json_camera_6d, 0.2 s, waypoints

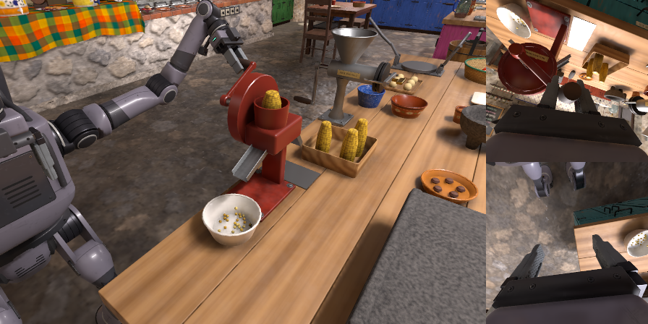R -383 41 503, 1 82 57, 61 -45 65, 94. L -1 -293 922, 52 85 -5, 59 -31 74, 32. Camera 1445, -1 -82 -57
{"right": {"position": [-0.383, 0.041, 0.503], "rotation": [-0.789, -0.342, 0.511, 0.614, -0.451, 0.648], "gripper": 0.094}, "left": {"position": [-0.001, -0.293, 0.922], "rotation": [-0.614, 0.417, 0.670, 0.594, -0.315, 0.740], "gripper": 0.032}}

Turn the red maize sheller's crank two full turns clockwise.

{"right": {"position": [-0.384, 0.042, 0.502], "rotation": [-0.789, -0.342, 0.511, 0.614, -0.453, 0.646], "gripper": 0.094}, "left": {"position": [-0.025, -0.315, 0.867], "rotation": [-0.611, 0.421, 0.670, 0.598, -0.309, 0.739], "gripper": 0.000}}
